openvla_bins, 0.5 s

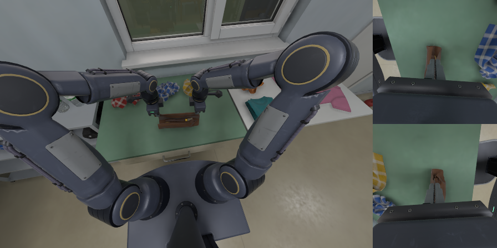R 58 -69 680, -1 45 89, 11 89 -44, 2. L -153 -54 658, 0 45 89, -11 -89 45, 2. Base. Head -10 60. Camera 1432, 0 -49 -87

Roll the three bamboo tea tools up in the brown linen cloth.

130 150 126 158 125 130 7 130 155 124 157 125 130 7 128 128 128 128 128
